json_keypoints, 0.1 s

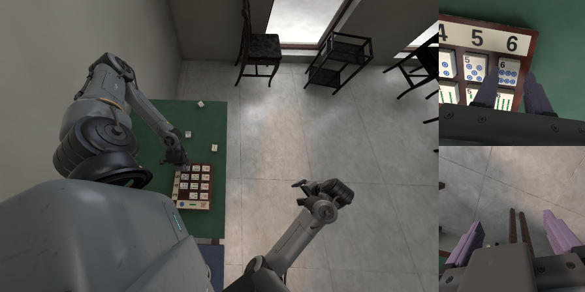R 535 -119 159, 0 0 -100, 0 -100 0, 94. L 123 313 55, 0 0 -100, 56 83 0, 39. Base. Head 59 69. Camera 188 48 869, 18 31 -93, 86 -51 0
{"right": {"points": [535.1, -118.9, 279.2, 535.1, -61.9, 159.2, 535.1, -175.9, 159.2]}, "left": {"points": [122.7, 313.2, 174.6, 139.4, 337.5, 54.6, 106.2, 288.9, 54.6]}, "base": [0.0, 0.0, 0.000], "head": [1.035, 1.200]}

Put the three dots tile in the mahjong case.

{"right": {"points": [535.3, -118.8, 279.2, 535.3, -61.8, 159.2, 535.3, -175.8, 159.2]}, "left": {"points": [140.2, 335.8, 181.6, 162.6, 363.4, 61.7, 118.1, 308.3, 61.6]}, "base": [-0.1, -0.1, 0.000]}
